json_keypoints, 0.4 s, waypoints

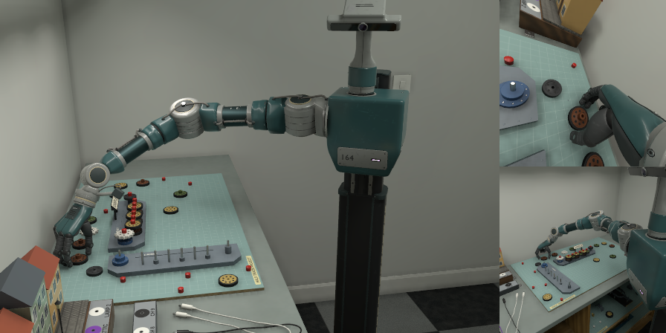R 470 -673 24, 0 0 -100, 99 -16 0, 57, tips 15 10 125, 24 82 125, 6 83 125, -10 40 66, -21 39 60. Base. Camera 1489 213 702, -89 -34 -32, -35 94 -1
{"arm": {"points": [469.5, -672.9, 143.6, 431.6, -666.7, 23.6, 507.7, -679.3, 23.7], "thumb": [14.8, 10.4, 124.7], "index": [23.6, 82.3, 125.1], "middle": [6.0, 82.7, 125.3], "ring": [-9.9, 40.1, 65.9], "little": [-21.5, 39.1, 59.7]}, "base": [0.0, 0.0, 0.000]}

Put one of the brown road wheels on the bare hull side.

{"arm": {"points": [469.4, -673.0, 142.3, 438.5, -667.9, 22.4, 500.0, -678.2, 22.3], "thumb": [14.8, 20.3, 124.7], "index": [23.6, 77.3, 125.1], "middle": [6.0, 77.7, 125.3], "ring": [-9.9, 39.9, 65.8], "little": [-21.2, 39.1, 59.8]}}
